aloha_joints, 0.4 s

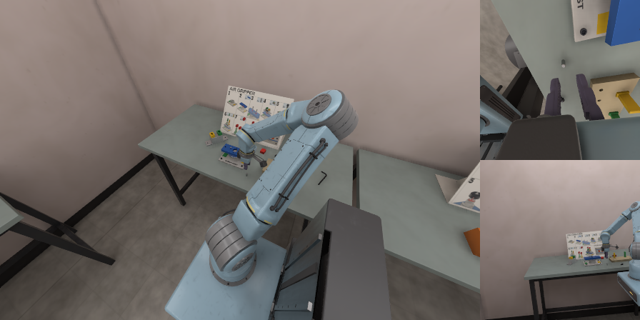R joints -60 -47 -114 129 -77 56 -27, 181 -367 80, 1 1 -100, 1 -100 -1, 24. Torso joints 557. Camera -24 113 684, 31 -61 -73, -89 -45 0
[-1.048, -0.821, -1.994, 2.247, -1.349, 0.985, -0.475, 0.33, 0.557]

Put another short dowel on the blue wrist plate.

[-1.057, -0.839, -2.027, 2.267, -1.389, 0.955, -0.428, 0.33, 0.557]
